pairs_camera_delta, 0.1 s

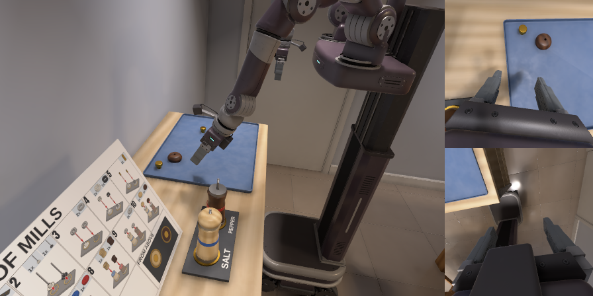R 257 -344 1298, -8 85 52, 15 -50 85, 94. L -66 18 877, -51 61 61, 40 -46 80, 66. Base. Camera 1431, 8 -85 -52

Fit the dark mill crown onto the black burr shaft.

R: position x=+0 y=+0 z=+0 rotation rx=-0.1 ry=+0.0 rz=+0.0 | L: position x=-36 y=-12 z=+42 rotation rx=-0.2 ry=+5.4 rz=+3.8 | base forward=+0 left=+0 turn_left=+0.0
